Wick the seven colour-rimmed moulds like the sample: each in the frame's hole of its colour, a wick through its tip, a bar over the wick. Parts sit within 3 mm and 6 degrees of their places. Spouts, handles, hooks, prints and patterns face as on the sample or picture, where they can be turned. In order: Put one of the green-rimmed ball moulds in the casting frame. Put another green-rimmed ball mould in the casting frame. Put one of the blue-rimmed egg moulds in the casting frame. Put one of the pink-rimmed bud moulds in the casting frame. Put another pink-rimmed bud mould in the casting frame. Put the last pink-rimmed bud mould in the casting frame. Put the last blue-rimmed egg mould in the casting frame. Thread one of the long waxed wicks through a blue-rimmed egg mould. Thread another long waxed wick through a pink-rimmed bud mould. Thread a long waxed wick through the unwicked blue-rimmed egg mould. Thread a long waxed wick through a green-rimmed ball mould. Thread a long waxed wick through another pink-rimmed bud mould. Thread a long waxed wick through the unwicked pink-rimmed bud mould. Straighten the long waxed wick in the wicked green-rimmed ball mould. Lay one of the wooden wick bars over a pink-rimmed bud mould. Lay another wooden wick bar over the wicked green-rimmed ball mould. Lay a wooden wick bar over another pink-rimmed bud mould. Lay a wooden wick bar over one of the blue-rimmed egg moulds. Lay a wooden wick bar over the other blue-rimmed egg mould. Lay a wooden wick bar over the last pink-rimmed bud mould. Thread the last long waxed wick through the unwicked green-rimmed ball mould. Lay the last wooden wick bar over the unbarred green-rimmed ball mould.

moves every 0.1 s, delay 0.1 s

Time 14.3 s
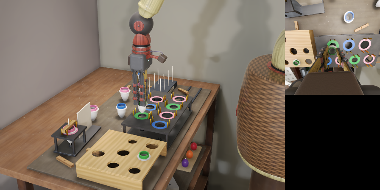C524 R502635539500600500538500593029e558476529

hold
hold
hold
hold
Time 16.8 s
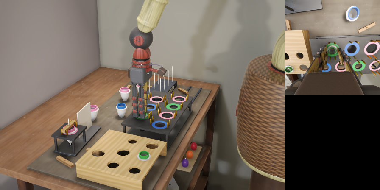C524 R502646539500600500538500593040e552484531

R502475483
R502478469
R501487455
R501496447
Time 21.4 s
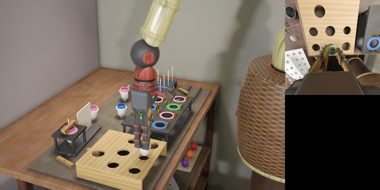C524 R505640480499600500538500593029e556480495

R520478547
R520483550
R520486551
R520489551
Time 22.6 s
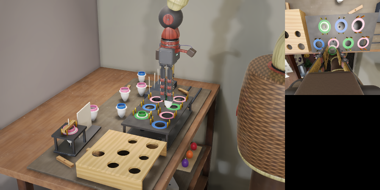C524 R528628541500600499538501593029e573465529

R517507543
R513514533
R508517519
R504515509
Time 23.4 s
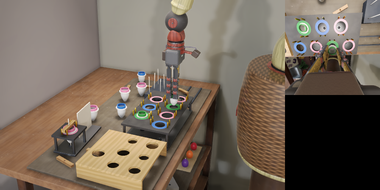C524 R534636558500600500538500593029e572470542

hold
hold
hold
R500505500
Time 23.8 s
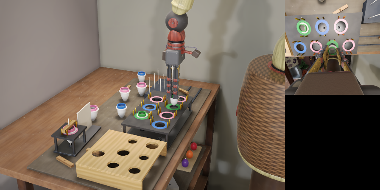C524 R534636558500600500538500593029e572470542

R500512501
R501518501
R501518501
R502517500
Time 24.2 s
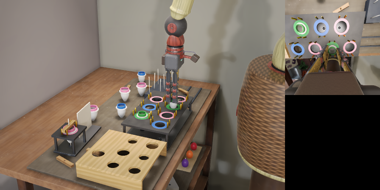C524 R533641559501600500538500593029e569473543

R501513500
R501507500
R502501500
hold
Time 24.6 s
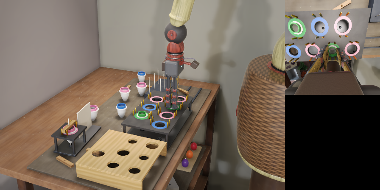C524 R533646558500600500538500593029e566478545

hold
R501499500500500500510
hold
hold
hold
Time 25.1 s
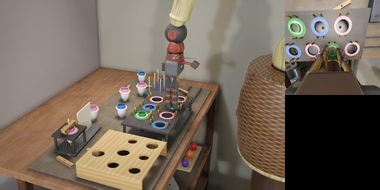C524 R534646558500600500538500593029e566478545

hold
hold
R501497501
R501492501
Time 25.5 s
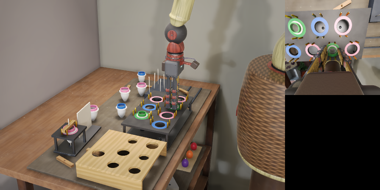C524 R533646558500600500538500593039e566478545

R499485501
R491478502
R480475503
R465482506
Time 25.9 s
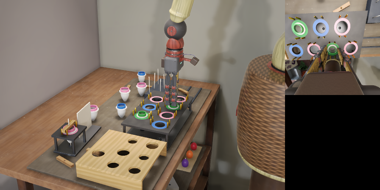C524 R532641559500600500538500593039e568474543

R454491508
R448497509
R447498509
R449499508
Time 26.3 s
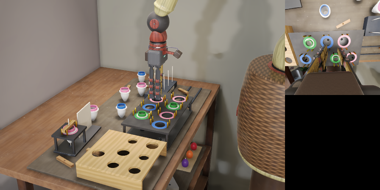C524 R515637561501600500538499593039e563476543

R449499509
R449501508
R451504509
R458509508
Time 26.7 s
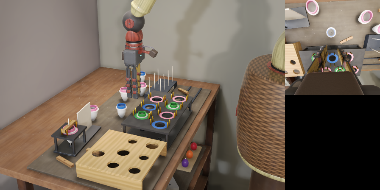C524 R493638564501600500538499593039e553484543

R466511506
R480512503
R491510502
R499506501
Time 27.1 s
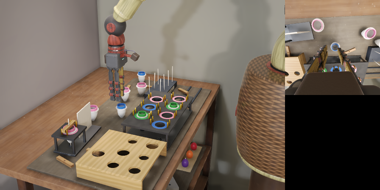C524 R478642567501600500538499593039e545493545

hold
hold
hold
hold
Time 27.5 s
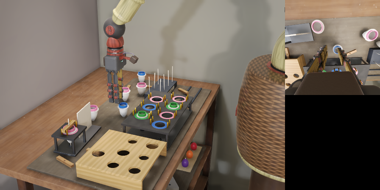C524 R477644567500600500538499593039e544495545

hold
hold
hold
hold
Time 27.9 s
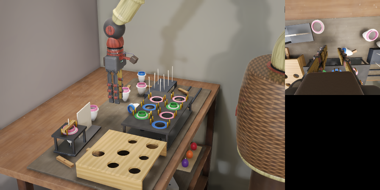C524 R477644567500600500538499593039e544495545

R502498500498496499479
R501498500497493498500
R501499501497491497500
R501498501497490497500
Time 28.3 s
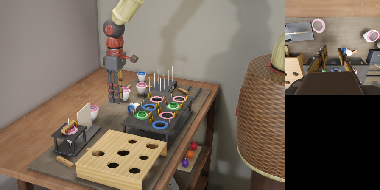C524 R477644566502600498533501594039e543496546

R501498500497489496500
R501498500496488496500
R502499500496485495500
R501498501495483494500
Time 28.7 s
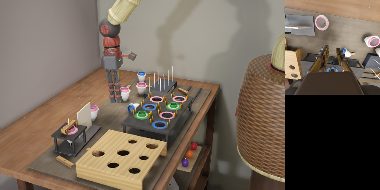C524 R477644566508600495518504598024e541499547

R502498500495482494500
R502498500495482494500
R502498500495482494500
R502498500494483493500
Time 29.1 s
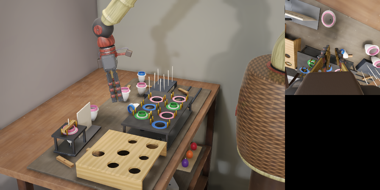C524 R477644567518598492494510599018e538503548

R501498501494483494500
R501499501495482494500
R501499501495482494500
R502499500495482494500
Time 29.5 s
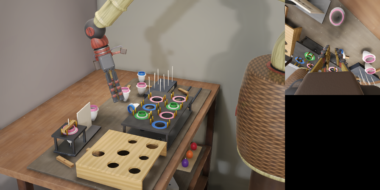C524 R477644567530595490471519594018e534510548

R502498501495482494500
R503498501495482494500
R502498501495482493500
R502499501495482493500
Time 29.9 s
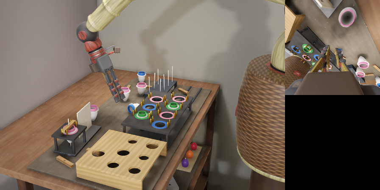C524 R477644567540591492451529582018e531517547

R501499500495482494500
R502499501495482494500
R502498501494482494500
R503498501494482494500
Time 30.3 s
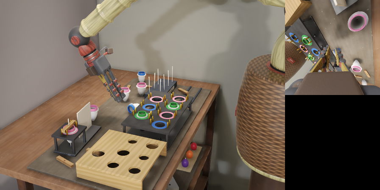C524 R477644567550586498435539565018e527524545

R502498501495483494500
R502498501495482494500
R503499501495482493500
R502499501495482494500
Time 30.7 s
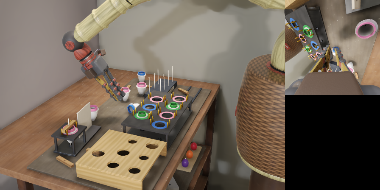C524 R477644567558582505425550544018e525530543

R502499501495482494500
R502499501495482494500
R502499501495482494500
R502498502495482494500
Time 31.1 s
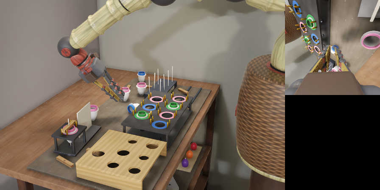C524 R477645568562577515422560520018e523535539

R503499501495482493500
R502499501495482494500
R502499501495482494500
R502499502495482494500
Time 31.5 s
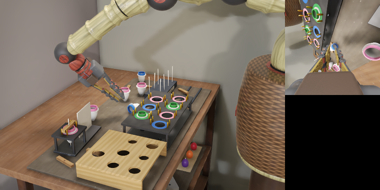C524 R477645568564572525426567496018e522538535

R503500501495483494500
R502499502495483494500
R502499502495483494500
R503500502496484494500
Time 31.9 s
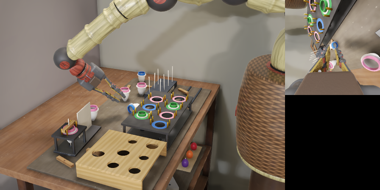C524 R477645569563569536436572473018e521537532

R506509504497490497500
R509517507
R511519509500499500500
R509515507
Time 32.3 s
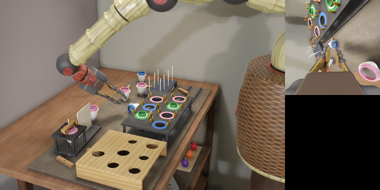C524 R479649570561567543445574461018e521538530

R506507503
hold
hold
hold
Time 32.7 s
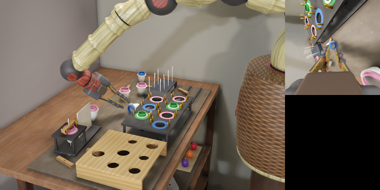C524 R481654572561567543446574461018e521540531

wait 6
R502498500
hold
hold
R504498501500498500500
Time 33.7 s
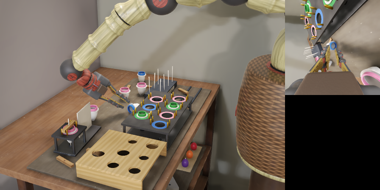C524 R481654572561567543446574461018e521540531

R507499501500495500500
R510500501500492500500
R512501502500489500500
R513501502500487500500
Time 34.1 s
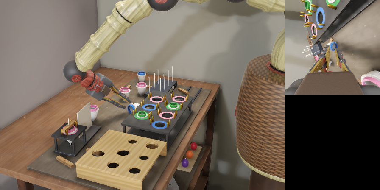C524 R483654572557567548449574457018e522537530

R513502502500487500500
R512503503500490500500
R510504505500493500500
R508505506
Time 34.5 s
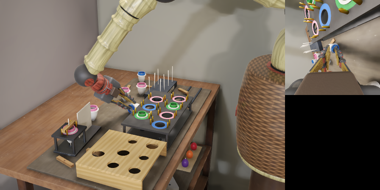C524 R488656573549567557457575449018e523530527

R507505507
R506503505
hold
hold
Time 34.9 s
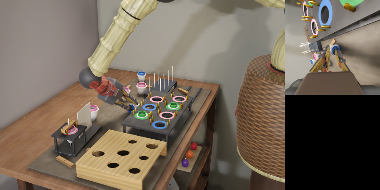C524 R490658575548567557458575449018e524530528

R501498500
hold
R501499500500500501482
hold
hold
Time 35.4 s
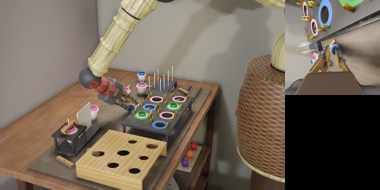C524 R490658575547567557457574449018e524530528

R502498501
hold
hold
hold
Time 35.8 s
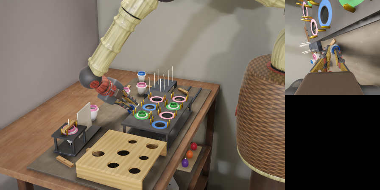C524 R490658575547567557457574449014e524530528

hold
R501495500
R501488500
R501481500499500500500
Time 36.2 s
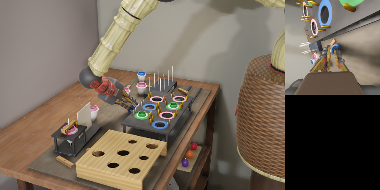C524 R490658575547567558457574449013e524529528

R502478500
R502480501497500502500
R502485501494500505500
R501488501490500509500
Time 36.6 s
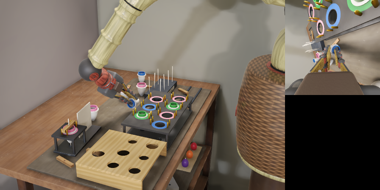C524 R490651575546568556457573447013e526522528

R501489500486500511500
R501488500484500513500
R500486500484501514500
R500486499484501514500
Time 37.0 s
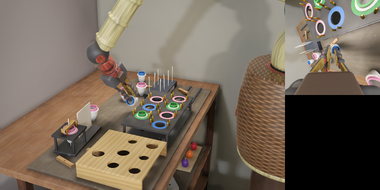C524 R490647575535583543448556436013e532507534

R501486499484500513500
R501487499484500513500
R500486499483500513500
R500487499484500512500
